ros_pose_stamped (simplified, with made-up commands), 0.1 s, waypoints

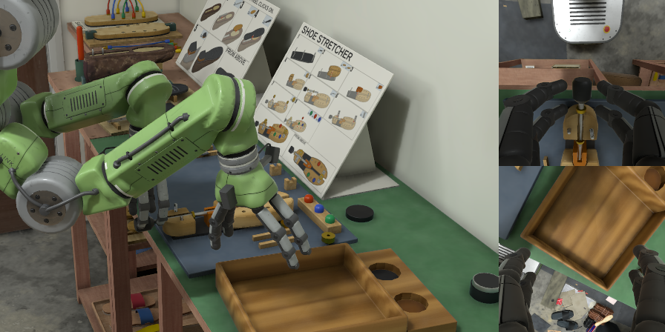R 403 -350 143, 23 -1 -97, 50 -86 12, 126, tips 18 -74 147, 18 74 147, -18 74 147, -18 -74 147. L 318 -40 62, -3 0 -100, 5 100 -1, 37, tips 19 26 147, 18 -27 147, -18 -27 147, -18 27 147. Base. Camera -99 -1367 816, 39 82 -43, 91 -42 2
right_pose: {position: {x: 0.4029, y: -0.3500, z: 0.1433}, orientation: {x: 0.957, y: 0.265, z: 0.109, w: 0.035}}
right_gripper: {position: 0.1261}
right_thumb: {thumb_x: 0.0184, thumb_y: -0.0738, thumb_z: 0.1467}
right_index: {index_x: 0.0184, index_y: 0.0736, index_z: 0.1467}
right_middle: {middle_x: -0.0184, middle_y: 0.0736, middle_z: 0.1467}
right_ring: {ring_x: -0.0184, ring_y: -0.0737, ring_z: 0.1467}
left_pose: {position: {x: 0.3177, y: -0.0403, z: 0.0622}, orientation: {x: -0.023, y: -1.000, z: 0.002, w: 0.014}}
left_gripper: {position: 0.0371}
left_thumb: {thumb_x: 0.0188, thumb_y: 0.0264, thumb_z: 0.1466}
left_index: {index_x: 0.0184, index_y: -0.0267, index_z: 0.1469}
left_middle: {middle_x: -0.0184, middle_y: -0.0268, middle_z: 0.1467}
left_ring: {ring_x: -0.0184, ring_y: 0.0266, ring_z: 0.1465}
base: {forward: 0.0000, left: 0.0000, turn_left: 0.000}

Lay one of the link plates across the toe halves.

right_pose: {position: {x: 0.4034, y: -0.3497, z: 0.1440}, orientation: {x: 0.957, y: 0.265, z: 0.109, w: 0.035}}
left_pose: {position: {x: 0.3173, y: -0.0405, z: 0.0878}, orientation: {x: -0.023, y: -1.000, z: 0.002, w: 0.012}}
left_gripper: {position: 0.0374}
left_thumb: {thumb_x: 0.0188, thumb_y: 0.0261, thumb_z: 0.1469}
left_index: {index_x: 0.0184, index_y: -0.0267, index_z: 0.1472}
left_middle: {middle_x: -0.0184, middle_y: -0.0267, middle_z: 0.1468}
left_ring: {ring_x: -0.0184, ring_y: 0.0266, ring_z: 0.1469}
base: {forward: 0.0003, left: -0.0003, turn_left: 0.000}
